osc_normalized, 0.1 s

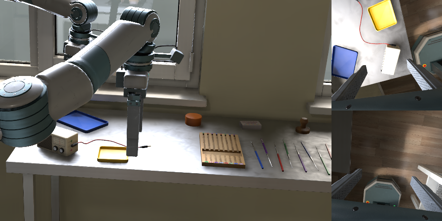R 677 31 286, 0 0 -100, 0 -100 0, 128. L 445 549 211, -12 4 -99, -17 -99 -2, 105. Camera 747 -1119 786, 0 94 -35, 100 2 6

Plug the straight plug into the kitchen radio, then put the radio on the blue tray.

[0.000, 0.000, 0.000, 0.000, 0.000, 0.000, -1.00, 0.024, -0.047, -0.094, 0.004, 0.058, -0.098, -0.64]
